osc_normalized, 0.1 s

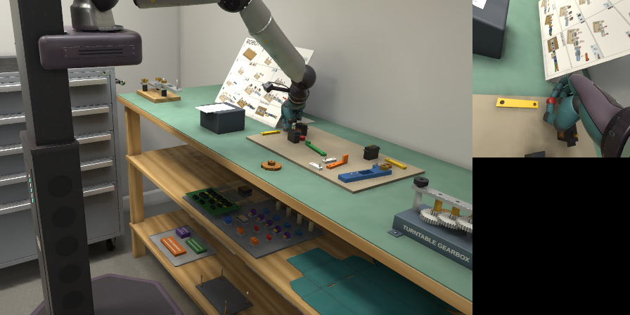R 639 -114 857, 0 0 -100, 49 87 0, 4, tips 18 33 106, 18 61 108, 6 43 66, -10 40 59, -21 40 53. Base. Camera -306 -1202 1301, 53 77 -36, 83 -55 4

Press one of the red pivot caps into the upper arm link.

[0.002, 0.002, 0.013, 0.000, 0.000, 0.000, 1.00, 0.000, 0.000, 0.000, 0.000, 0.000, 0.000, 0.000, 0.000, -0.006, 0.000, 0.006, -0.004, -0.001, 0.002, -0.007, 0.000, 0.000, 0.000]
